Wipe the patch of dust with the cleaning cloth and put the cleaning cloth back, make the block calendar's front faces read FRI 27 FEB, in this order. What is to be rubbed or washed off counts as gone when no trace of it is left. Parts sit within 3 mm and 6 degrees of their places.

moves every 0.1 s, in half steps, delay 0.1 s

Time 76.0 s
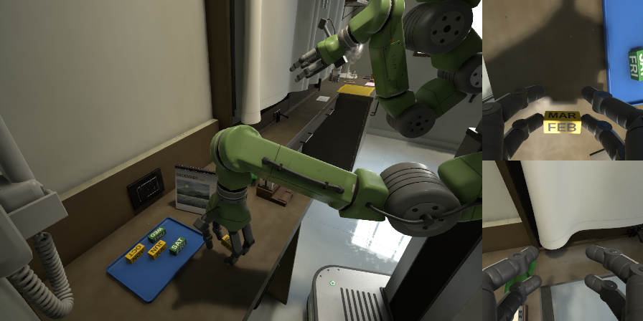C531 R550536453441562552566500575050t519467646i518533646m482533646r482467647e627563418 L492609343483599497427490568039t518528647i518473647m482471647r482529647e573563327

L574470584487544549500r500497499
L574476584488544547500r500497499
L574480584488546547500m500504499
L570484583488546547500r500496499
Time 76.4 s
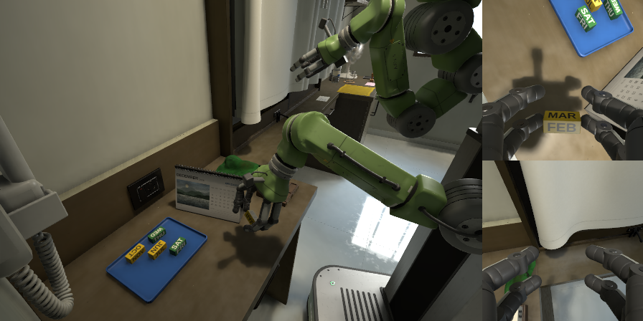C531 R550536453441562552566500575050t519467646i518533646m482533646r482467647e626563418 L506603360450587498457477587039t518528647i518473647m482471647r482528647e597569323

L570490583490546549500
L572494583490546549500m500504499
L571498581490546549500
L570502583488546547500m500505499
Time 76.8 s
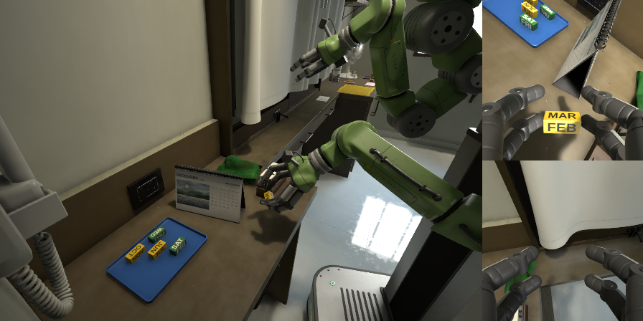C531 R550536453441562552566500575050t519467646i518533646m482533646r482467647e626563418 L519600377425566511495477597039t518528647i518473647m482472647r482528647e609572309

L570508583488546547500
L567512582488546547500
L567516582490546549500r500495500
L567520582490546549500m500505498r500495499
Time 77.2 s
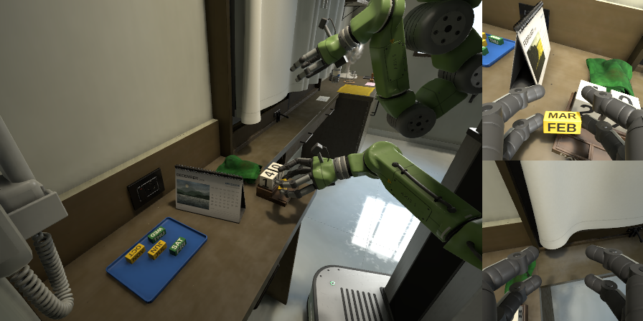C531 R550536453441562552566500575050t519467646i518533646m482533646r482467647e626563418 L533600394414540532531491595039t518528647i518473647m482472647r482528647e606574300

L561522576488544545500
L545530554491530532500
L525534529496516517500m500505499r500494499
L509526511500508506500
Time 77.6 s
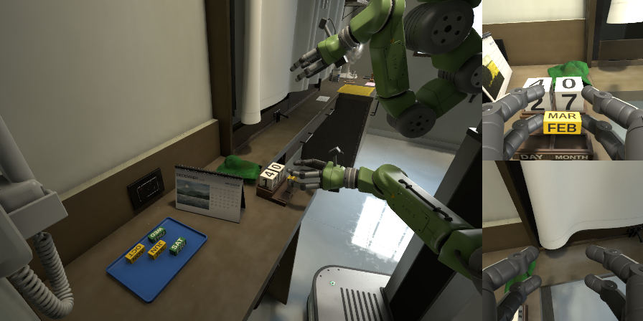C531 R550536453441562552566500575050t519467646i518533646m482533646r482467647e626563418 L543605407416520551553508584039t518528647i518473647m482472646r482528647e602577300

hold
Lm500506499
hold
hold
hold
